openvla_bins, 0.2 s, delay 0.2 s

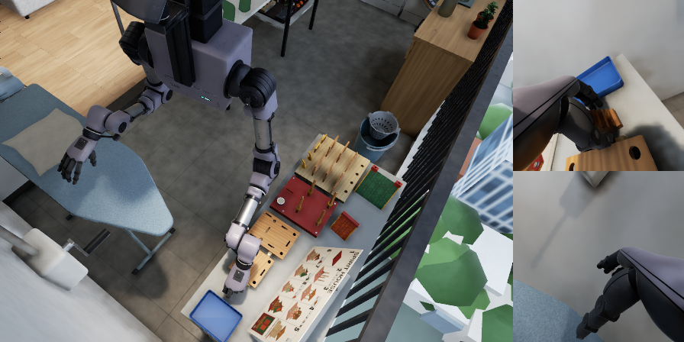R -656 3 1267, -32 73 60, -30 53 -80, 96, tips 15 -12 123, 26 105 124, 5 106 125, -16 106 122, -40 102 103. L -94 446 1324, -6 52 85, 43 -76 49, 50, tips 15 -15 124, 23 -80 125, 5 -79 126, -11 -40 66, -27 -38 59. Base. Camera 1381, 6 -52 -85

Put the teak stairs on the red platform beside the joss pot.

128 128 128 128 128 128 255 128 128 128 128 128 128 128 128 128 128 128 128 128 128 128 128 128 128 128 128 128 115 128 124 128 128 131 128 128 131 128 128 128 128 128 128 128 128 128 128
